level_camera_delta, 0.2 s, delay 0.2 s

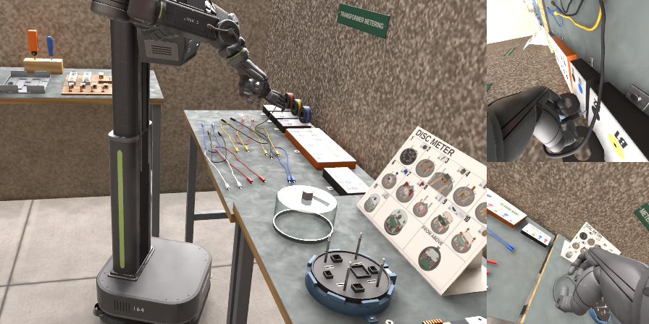R 61 374 1296, 0 100 0, 100 0 1, 12, tips 14 22 91, 14 56 91, 5 37 63, -8 34 56, -18 33 50. L 252 651 2151, 82 51 27, -34 6 94, 2, tips 15 -28 91, 16 -46 93, 6 -37 53, -9 -36 47, -18 -35 43. Base. Camera 731, 3 40 91, 100 -8 0

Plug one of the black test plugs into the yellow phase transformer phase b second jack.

R500500500500500500501t500500500i500500500m500500500r501500500l501500500 L499504503510500488498t501491496i501509495m500500501r500500500l500500501 B500500500
